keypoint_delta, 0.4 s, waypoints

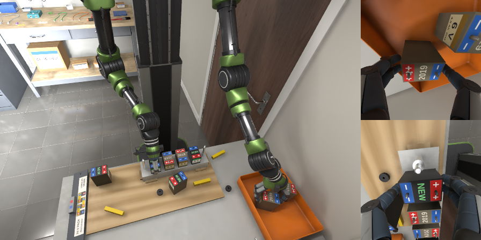R -91 803 460, 0 100 2, -27 -2 96, 77, tips 0 -47 145, 12 47 147, -12 47 147. L 426 814 304, 10 97 -22, 96 -15 -23, 78, tips 0 47 145, 12 -48 147, -12 -47 147. Base. Camera 901, 3 73 68, 100 -4 0

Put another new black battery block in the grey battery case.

R472452496485501476515500523t500488501i500510500m500510500 L472448515519497495481504504t500511501i500491500m500490500 B500500500
